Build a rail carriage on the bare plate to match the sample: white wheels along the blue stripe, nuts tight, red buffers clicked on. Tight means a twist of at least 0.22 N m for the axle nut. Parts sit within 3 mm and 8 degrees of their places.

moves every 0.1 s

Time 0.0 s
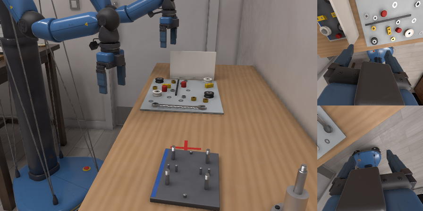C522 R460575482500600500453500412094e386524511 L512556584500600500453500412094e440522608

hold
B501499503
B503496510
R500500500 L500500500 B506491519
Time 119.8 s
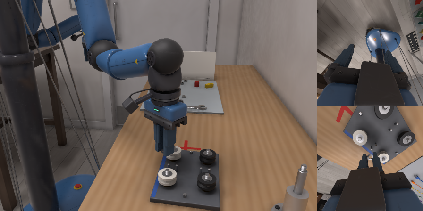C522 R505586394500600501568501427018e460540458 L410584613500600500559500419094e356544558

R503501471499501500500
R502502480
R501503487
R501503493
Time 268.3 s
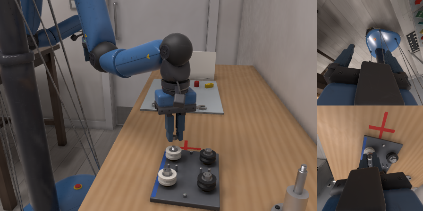C522 R511586410500600500597500525016e458544468 L410584613500600500559500419094e356544558

R500504489500488500500
R500504493499493500500
R500503496
hold
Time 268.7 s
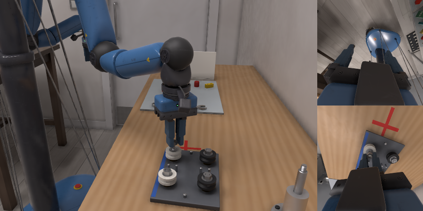C522 R511587408500600500594500534016e459543467 L410584613500600500559500419094e356544558

hold
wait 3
R499502501
R499504501
R499503500
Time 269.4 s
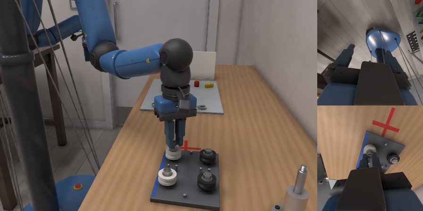C522 R511588408500600500594500534016e459543467 L410584613500600500559500419094e356544558

R500502500
R500503500
R500503500
R500502500
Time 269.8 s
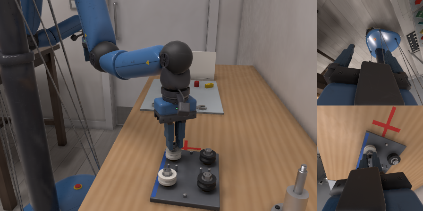C522 R511589408500600500594500534016e459543467 L410584613500600500559500419094e356544558

R500502500
hold
hold
R498501500501524500500
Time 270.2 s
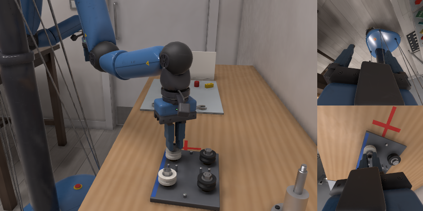C522 R511590408500600500594500534016e459543467 L410584614500600500559500419094e356544558

R497501500501549500500
R497501501500557500500
R497501501500558501500
R497501502501558501500
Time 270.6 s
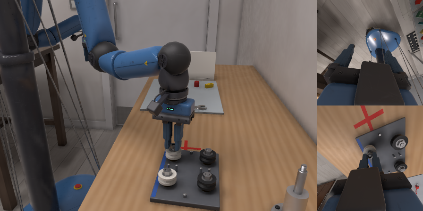C522 R510590408500600500589500455016e458543467 L410584613500600500559500419094e356544558

R497501502500558500500
R498500503500558500500
R498500503501558500500
R499500503501557500500
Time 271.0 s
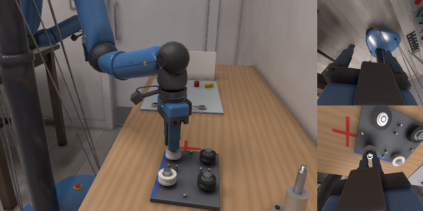C522 R510590408501600500520500402016e457544468 L410584613500600500559500419094e356544558

R499500503501557500500
R500500503501558500500
R501500503501558500500
R501500503501557500500
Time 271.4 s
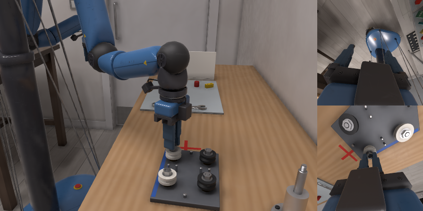C522 R510590410500600499437500423016e457544469 L410584613500600500559500419094e356544558

R501500502501557500500
R502500502501558500500
R502500501501558500500
R502500501501557500500
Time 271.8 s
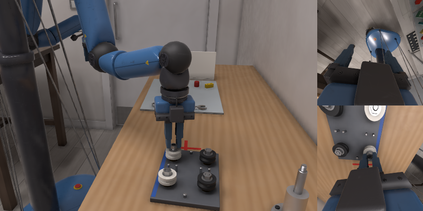C522 R511590410500600500401500489016e458544469 L410584613500600500559500419094e356544558

R502500500500557500500
R502500499500558500500
R501500499500558499500
R501500499500557499500
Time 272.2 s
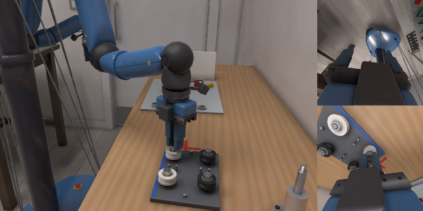C522 R512590410500600500429500570016e458544468 L410584613500600500559500419094e356544558

R501500498500557500500
R500500498500558500500
R500500498500557500500
R499500498500551500500
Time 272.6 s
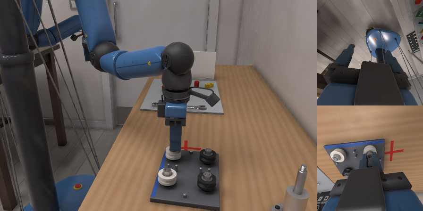C522 R512590408500600500521500598016e459543467 L410584613500600500559500419094e356544558

R499500499500542500510
R499500499500525500500
hold
R500500500500501500500
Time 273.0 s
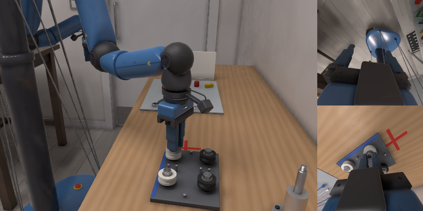C522 R512590408500600500558500582016e459543467 L410584613500600500559500419094e356544558

hold
hold
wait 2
R499500501500475500500
R499500503500451500500
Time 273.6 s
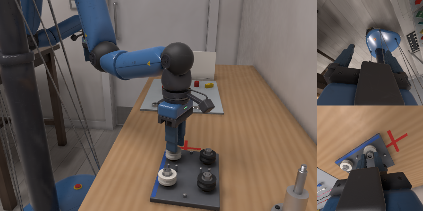C522 R512590408500600500544500590026e459543467 L410584613500600500559500419094e356544558

R499499503500443500500
R499499502500443500500
R498500501500443500500
R498500500500442500500
